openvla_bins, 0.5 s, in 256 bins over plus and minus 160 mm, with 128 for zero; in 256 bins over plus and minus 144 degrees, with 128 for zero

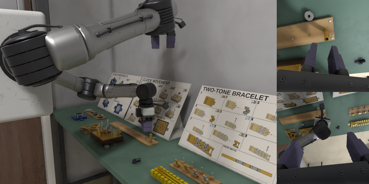R 109 -207 1000, 2 98 17, 54 14 -83, 94. L 38 166 1039, 1 98 17, 20 17 -96, 27. Base. Camera 424, -2 -98 -17

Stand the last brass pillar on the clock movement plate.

128 128 128 128 128 128 255 140 132 126 128 127 128 72 128 128 128
